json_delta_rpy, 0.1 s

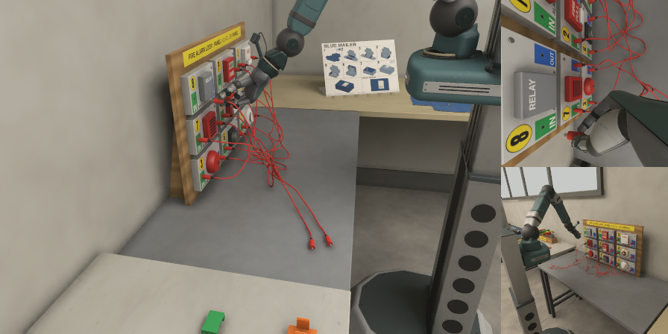R 621 286 1126, 70 68 -22, 10 -39 -91, 1, tips 15 36 125, 16 59 126, 7 45 64. Base. Camera 155 1236 1442, 34 -83 -45, -93 -36 -4

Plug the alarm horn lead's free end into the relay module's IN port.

{"arm": {"position": {"x": 11.4, "y": 1.2, "z": 2.2}, "rotation": {"roll": 0.0, "pitch": 0.0, "yaw": -0.4}, "grip": 0.00}}
